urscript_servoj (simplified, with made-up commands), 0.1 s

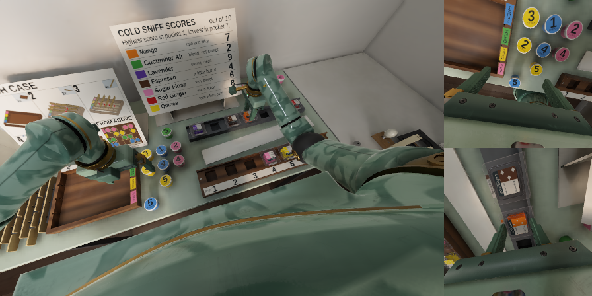R joints 37 16 -15 85 146 144 46, 515 -270 61, 0 0 -100, 100 0 0, 48. L joints 47 47 -52 133 117 -139 124, 342 201 142, 0 0 -100, 0 -100 0, 110. Torso joints 337. Base. Camera 128 -19 573, 44 -14 -89, -30 -95 0
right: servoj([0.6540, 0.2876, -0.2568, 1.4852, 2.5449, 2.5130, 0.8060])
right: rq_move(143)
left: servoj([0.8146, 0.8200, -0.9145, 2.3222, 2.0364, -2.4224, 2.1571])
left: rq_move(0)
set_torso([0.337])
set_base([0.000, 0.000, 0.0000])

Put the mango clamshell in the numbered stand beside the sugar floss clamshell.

right: servoj([0.6809, 0.3534, -0.3183, 1.5684, 2.5429, 2.6497, 0.7858])
right: rq_move(157)
left: servoj([0.8149, 0.8202, -0.9151, 2.3232, 2.0364, -2.4225, 2.1583])
